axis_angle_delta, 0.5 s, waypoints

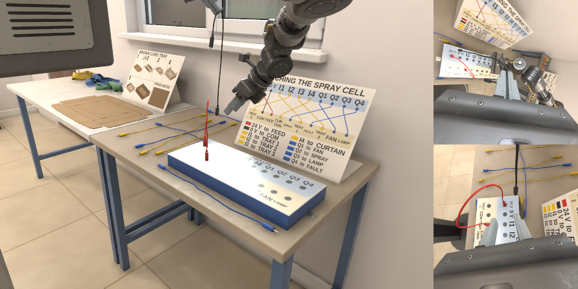R 591 -3 935, -11 63 -77, 99 17 0, 36. L 591 69 1217, 30 -60 -74, 6 -76 64, 2. Base. Camera -86 -599 1208, 66 64 -40, 70 -71 1

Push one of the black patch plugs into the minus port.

right position: -0.3 1.1 -1.7; rotation: 0.30 -0.84 -0.45 0.4
left position: -4.5 -2.3 -3.9; rotation: -0.58 0.24 0.78 9.2; gripper: 0.0
base: 0.0 0.0 0.0
